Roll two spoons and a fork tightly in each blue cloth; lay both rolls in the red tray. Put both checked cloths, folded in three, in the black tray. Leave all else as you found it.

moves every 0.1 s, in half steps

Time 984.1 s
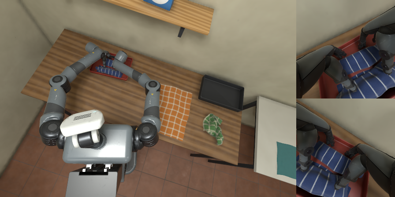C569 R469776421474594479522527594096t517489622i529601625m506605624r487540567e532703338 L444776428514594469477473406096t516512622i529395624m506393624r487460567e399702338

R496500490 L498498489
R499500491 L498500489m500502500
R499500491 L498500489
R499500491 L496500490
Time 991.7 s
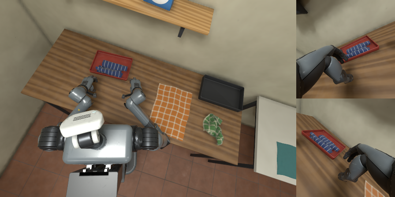C569 R499748359486597517498482598050t517514624i527581625m506580625r487541567e554753267 L434748358514598517501517402050t517487624i527420625m506419625r487460567e381753264

R498498497 L497498495 B488500544
R498498497 L497498495500498500500 B486499553
B484499562
Re506496506 Le510502496 B482499569
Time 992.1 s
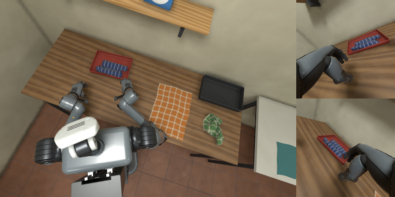C569 R482748357483597515483482597050t517514624i527581625m506580625r487541567e549753273 L417748345511598519517517403050t517487624i527420625m506419625r487460567e387756244

R497500499 B481499573
L501498497 B480498577
B479498579
L499500498 B478498579
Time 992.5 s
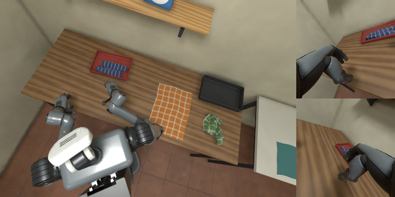C569 R457748348480597511462482591050t517514624i527581625m506580625r487541567e542753283 L397748323506598521538517409050t517487624i527420625m506419625r487460567e392756217

B479498576
B480498574
B482499569
B484499561
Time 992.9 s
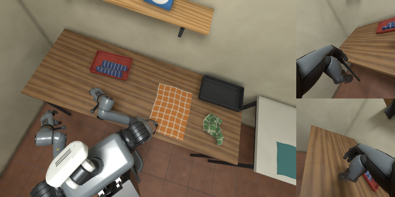C569 R438748336479597507445482581050t517514624i527581625m506580625r487541567e534753290 L384748299502598522555517419050t517487624i527420625m506419625r487460567e402756192

B486499553
R501500502 B488499544
L501500502 B491499533
R502500503 L502500503 B494499522
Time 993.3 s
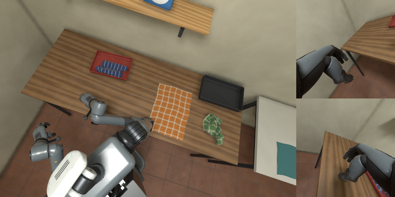C569 R424748324478597503432482571050t517514624i527581625m506580625r487541567e527753293 L377748279498597522568517429050t517487624i527420625m506419625r487460567e410756178

Re499504494 Le492498498 B497499510
R502502503e505498504 L500500504e439474470 B496499502
B487500499
B475500499
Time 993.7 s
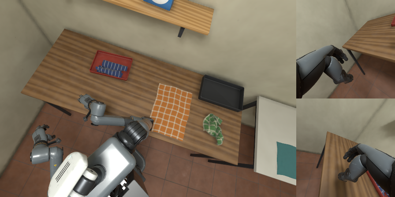C569 R424748322478598502431483570050t517514624i527581625m506580625r487541567e529752292 L377748276498598522569517430050t517487624i527420625m506419625r487460567e405752171

B464500499
B454500499
B445500498
B439500498
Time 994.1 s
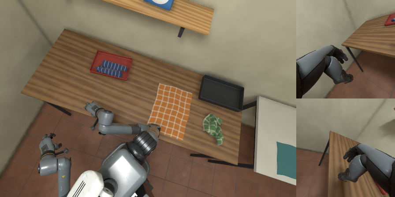C569 R436748310478597503431482570050t517514624i527581625m506580625r487541567e542752279 L389748264498598522569517430050t517487624i527420625m506419625r487460567e419753158

B436500498
B435500499
B435500499
B438500499
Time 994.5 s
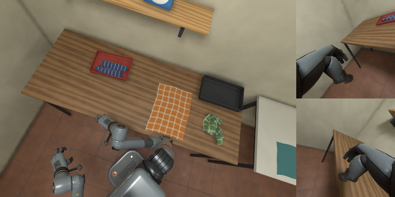C569 R455748290478597503431482570050t517514624i527581625m506580625r487541567e562752259 L409748244498598522569517430050t517487624i527420625m506419625r487460567e438753138

B443500499
B450500499
B459500500
B470500500
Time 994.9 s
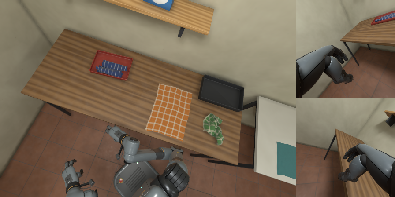C569 R474748272478597503431482570050t517514624i527581625m506580625r487541567e577752243 L427748226498597522569518430050t517487624i527420625m506419625r487460567e454753122

B481500500
B493500499
B499500495
B501500488
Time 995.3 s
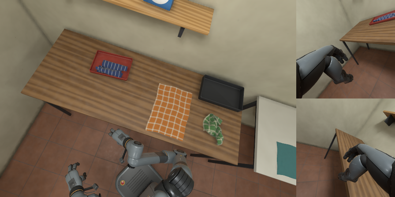C569 R478748269478597503432482571050t517514624i527581625m506580625r487541567e581752239 L431748224498597522568518429050t517487624i527420625m506419625r487460567e457753119

B500500478
Re488510481 Le548522524 B499500468
L504498500 B498500458
Le510504505 B498500450
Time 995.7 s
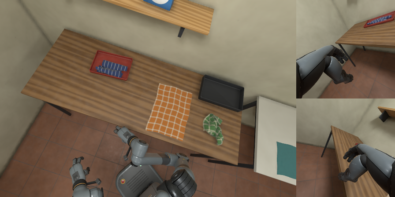C569 R487748273478597505438482577050t517514624i527581625m506580625r487541567e586754232 L436748232500597522562517423050t517487624i527420625m506419625r487460567e459755129

R501500502 B498500443
Re496504493 L498502501500502500500 B498500437
L501500502 B498500430
B497500425
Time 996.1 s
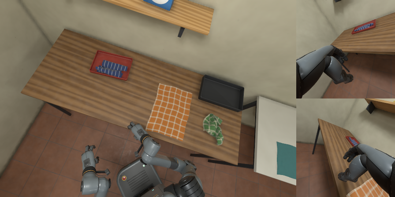C569 R505748279479597508451482585050t517514624i527581625m506580625r487541567e597754220 L448748246504598522548517414050t517487624i527420625m506419625r487460567e453755142

R503500501 B497500421
R503500501 Le493496497 B497500418
B497500417
B497500416
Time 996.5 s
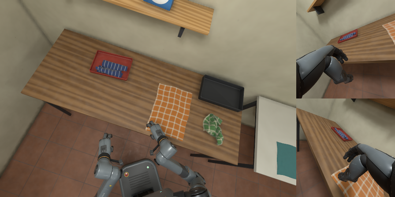C569 R537748281482597513475482595050t517514624i527581625m506580625r487541567e609754201 L474748264509598520524517404050t517487624i527420625m506419625r487460567e449754160

B497500417
B497500418
B497500422
B498500426
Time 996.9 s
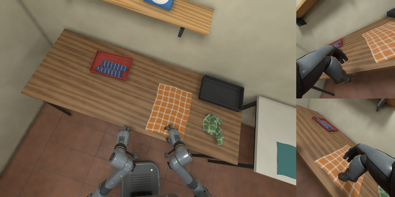C569 R566748275486597517499482598050t517514624i527581625m506580625r487541567e616754181 L500748275514598517500517401050t517487624i527420625m506419625r487460567e451754179

B498500431
L498500501 B498500437
B498500444
B498500452
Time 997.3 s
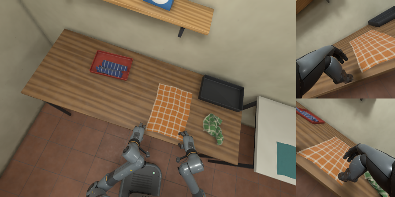C569 R586748266489597520518482597050t517514624i527581625m506580625r487541567e618754164 L522748278517598514482517403050t517487624i527420625m506419625r487460567e456754194

B498500461
R497500499 L497500499e506504494 B498500469
Le507504493 B499500478
R498498501e508498505 B500500488
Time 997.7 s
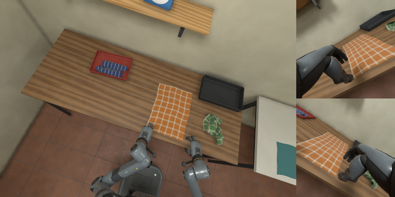C569 R596748260491597521527482595050t517514624i527581625m506580625r487541567e618754155 L533748278518598512472517406050t517487624i527420625m506419625r487460567e460755200

R498498504e530488507 L498500501500498500500e459482525
hold
R498500501
hold
